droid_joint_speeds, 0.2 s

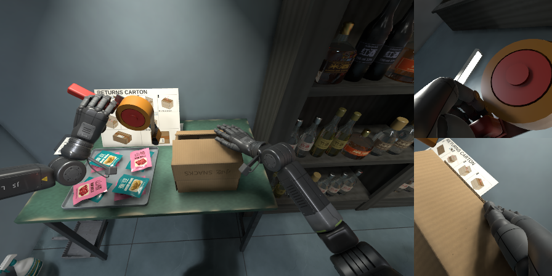R joints 28 22 -30 98 39 -47 -6, 551 -65 945, 35 27 -90, 71 55 44, 28, tips 54 105 73, 27 142 99, 4 153 102, -17 145 97, -40 123 85. L joints 85 71 -118 104 -85 -63 125, 548 333 1150, 100 5 0, -3 54 -84, 16, tips 14 -28 124, 24 -58 124, 5 -60 125, -11 -61 121, -27 -61 109. Torso joints 370. Base. Head 2 43. Camera 75 5 1467, 72 3 -69, 4 -100 0

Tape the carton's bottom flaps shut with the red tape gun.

[-0.12, 0.00, -0.04, -0.11, -0.01, 0.21, -0.09, 0.70, 0.000, 0.000, 0.000, -0.003, 0.003, -0.005, 0.000, 0.000, 0.000, 0.000, 0.000, 0.000, 0.000, 0.000, 0.000, -0.24, -0.18, -0.20, -0.34, 0.02, -0.59, 0.50, 0.99, 0.000, 0.000, 0.000, 0.002, -0.005, 0.006, 0.000, 0.000, 0.000, 0.003, 0.005, -0.005, 0.000, 0.000, 0.000, -0.003, 0.000, 0.000, 0.00, 0.00, 0.00]
